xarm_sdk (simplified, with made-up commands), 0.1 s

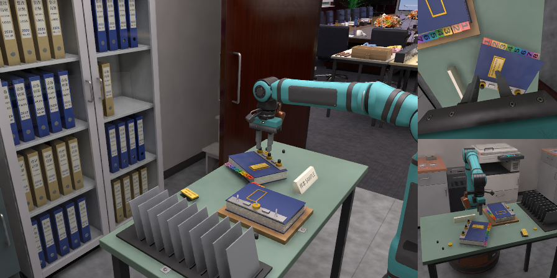R 615 58 145, -1 0 -100, 97 26 -1, 35. Base. Camera -248 1011 695, 72 -58 -38, -62 -78 0
arm.set_servo_cartesian([614.6, 58.3, 144.7, -179.7, -0.4, 104.8])
arm.set_gripper_position(268)
base.move(0.0, 0.0, 0.0)

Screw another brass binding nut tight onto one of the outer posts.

arm.set_servo_cartesian([663.0, 0.6, 142.4, -180.1, 0.1, 116.3])
base.move(0.0, -0.1, 0.0)
